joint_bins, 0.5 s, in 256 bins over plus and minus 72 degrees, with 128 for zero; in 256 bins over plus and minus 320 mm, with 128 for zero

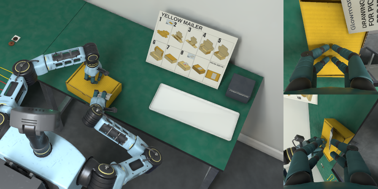R joints 51 27 -64 134 19 -95 -121, 449 -1 160, 72 27 -64, -60 -22 -77, 18, tips 18 -27 131, 19 7 132, -19 6 130, -19 -28 131. L joints 85 21 -84 68 84 -92 41, 568 109 96, 0 0 -100, -100 9 0, 4, tips 19 9 131, 19 -11 131, -19 -11 132, -19 9 131. Torso joints 617. Base. Camera -283 -517 1692, 47 20 -86, 45 -89 4

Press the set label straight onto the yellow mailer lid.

128 128 128 128 128 128 128 40 128 128 128 128 128 128 128 128 128 128 128 128 129 130 129 133 128 127 130 7 128 128 128 128 128 128 128 128 127 128 128 128 128 128 128 128
